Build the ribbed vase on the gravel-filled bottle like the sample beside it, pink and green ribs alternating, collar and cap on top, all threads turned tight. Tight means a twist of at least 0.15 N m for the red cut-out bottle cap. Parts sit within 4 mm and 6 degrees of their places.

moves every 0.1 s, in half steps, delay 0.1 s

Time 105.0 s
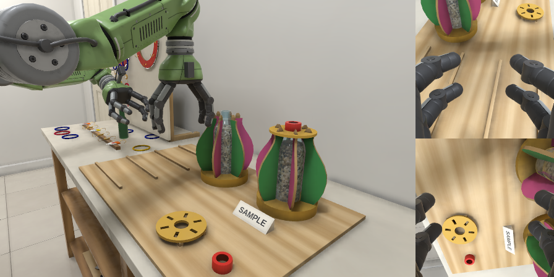C516 R485533396501600501588499547100t518442647i518559647m482557647r482442647e438496337 L445535451566550444435500424049t518533646i518468646m482468646r482532646e366499419

R504550412499508501500
R504550415500508500500
R503550417499508499500
R503550419497508500500e471524458
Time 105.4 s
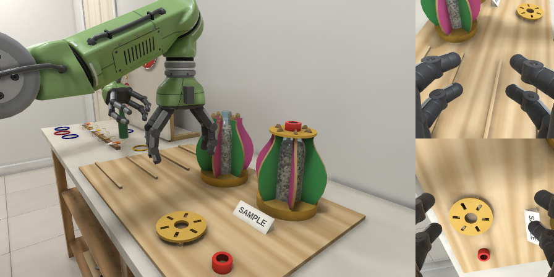C516 R487544378500600501591499542100t518442647i518559647m482557647r482442647e431504325 L445535451566550444435500424049t518533646i518468646m482468646r482532646e366499419

R505548429499506501500e473518465
R503544442500506500500
R501536459
R500526475499502499500
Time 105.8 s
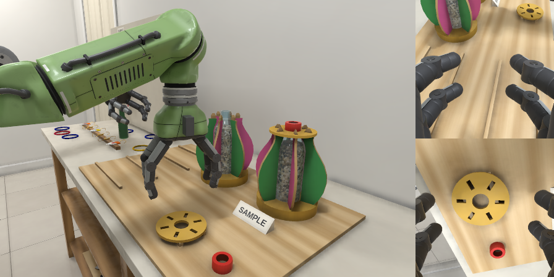C516 R487554364500600501593500537100t518442647i518559647m482557647r482442647e426508319 L445535451566550444435500424049t518533646i518468646m482468646r482532646e366500419

R498518487
R499510496
hold
hold
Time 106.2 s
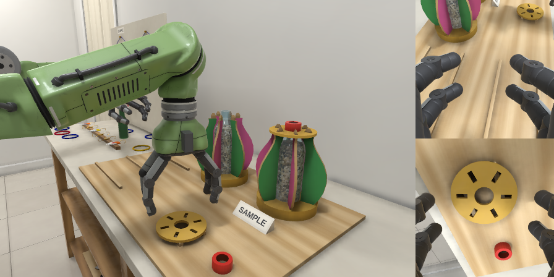C516 R488557362500600500593500537100t518442647i518559647m482557647r482442647e425509318 L445535451566550444435500424049t518533646i518468646m482468646r482532646e367500419

R499500499
hold
hold
R499504499
R499510499
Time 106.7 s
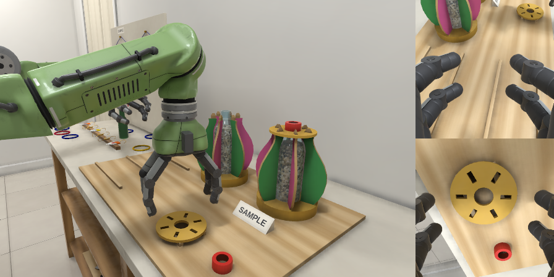C516 R487558362500600500593500537100t518442647i518559647m482557647r482442647e425509318 L445535451566550444435500424049t518533646i518468646m482468646r482532646e367500419

R499520499
R499526499
R499532499
R499534499
